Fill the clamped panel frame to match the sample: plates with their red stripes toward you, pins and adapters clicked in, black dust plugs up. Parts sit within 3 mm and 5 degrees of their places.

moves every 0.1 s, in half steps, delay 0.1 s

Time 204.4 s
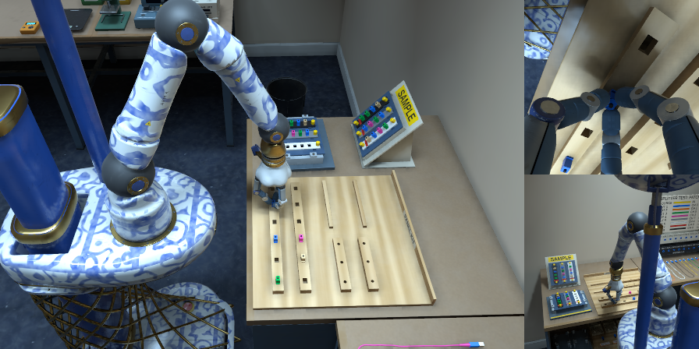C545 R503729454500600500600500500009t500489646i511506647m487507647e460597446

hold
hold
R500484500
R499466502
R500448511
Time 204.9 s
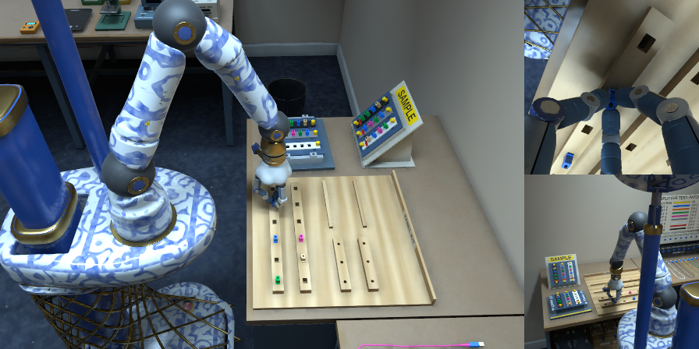C545 R503725454500600500600500500009t500489646i511506647m487507647e458596445

R505440527
R511448553500500500500
R514460579
R517476595501498498500
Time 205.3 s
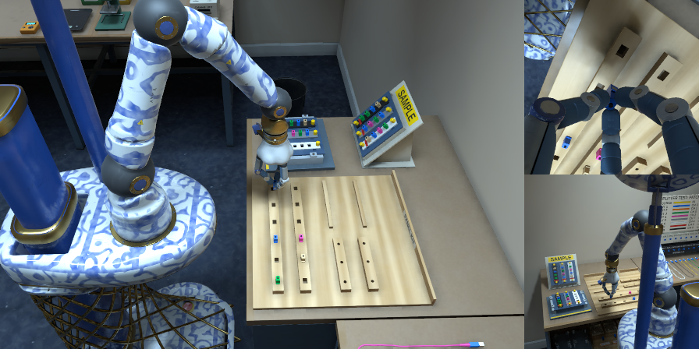C545 R505715462501600500600499500009t500489646i511506647m487507647e452593444

R518490600
R518498600
R517500602501498498500
R518500600i491498496
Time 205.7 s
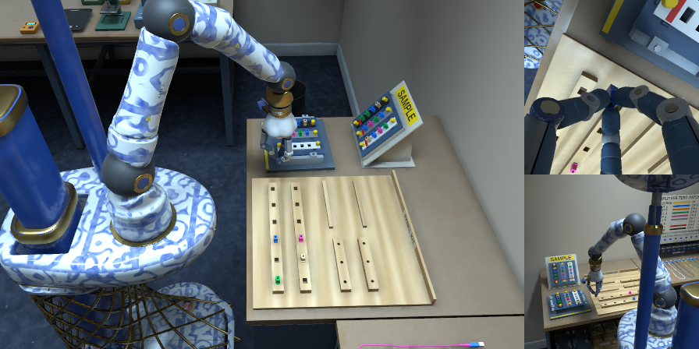C545 R509712487501600499600499501009t500489646i511506647m487507647e455598455

R518500600503498499500
R517502595503498499500e511534553
R516502586
R513504577
